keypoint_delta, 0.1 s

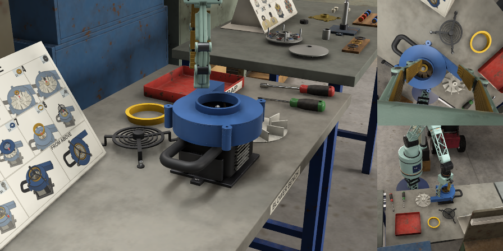R 26 396 1215, -1 100 1, -7 -1 100, 123. Base. Camera 603, 0 40 92, 100 0 0

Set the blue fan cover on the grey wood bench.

R526497457506499498498501498 B500500500
